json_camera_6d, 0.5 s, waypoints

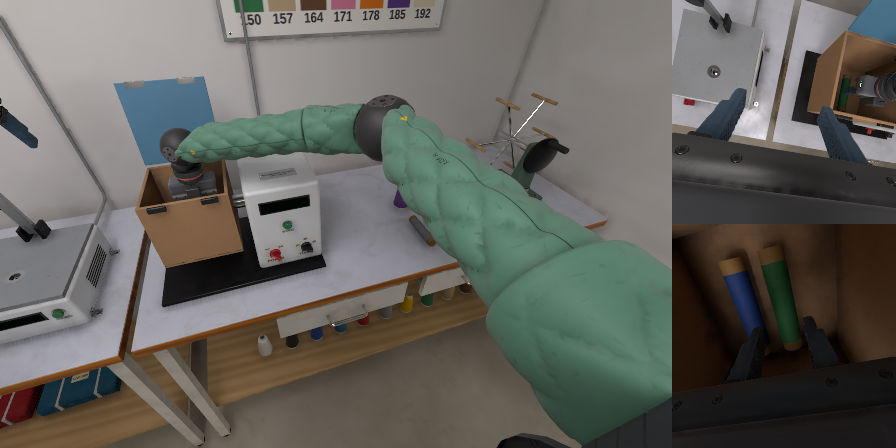R -380 -29 863, -1 76 65, 94 -21 26, 42. L -590 -141 525, -17 34 92, 95 -21 25, 80. Camera 1595, 1 -76 -65
{"right": {"position": [-0.380, -0.029, 0.863], "rotation": [-0.331, -0.615, 0.715, 0.943, -0.207, 0.259], "gripper": 0.042}, "left": {"position": [-0.590, -0.141, 0.525], "rotation": [-0.279, -0.916, 0.288, 0.945, -0.209, 0.250], "gripper": 0.080}}

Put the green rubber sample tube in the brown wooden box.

{"right": {"position": [-0.377, -0.137, 0.767], "rotation": [-0.331, -0.633, 0.700, 0.944, -0.214, 0.252], "gripper": 0.042}, "left": {"position": [-0.590, -0.141, 0.525], "rotation": [-0.278, -0.916, 0.288, 0.945, -0.208, 0.251], "gripper": 0.080}}
